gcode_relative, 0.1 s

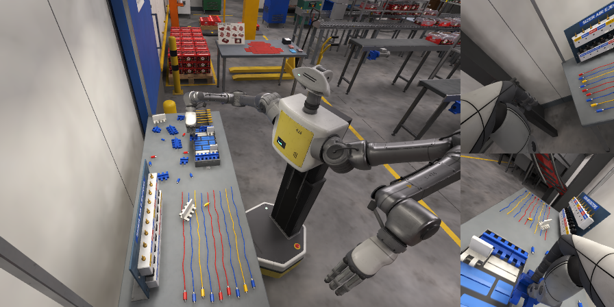R 414 -528 156, 2 2 -100, 48 88 3, 0, tips 17 40 134, 18 58 135, 7 48 68, -11 46 61. L 404 538 404, 0 0 -100, -100 0 0, 104, tips 9 10 133, 25 -112 135, 6 -113 135, -11 -113 131. Base. Camera 844 563 1066, -41 -61 -68, -86 51 5

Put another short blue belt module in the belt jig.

T1 G91 G1 X-4.4 Y2.9 Z-8.8 A0.0 B-0.3 C1.5 S0.0
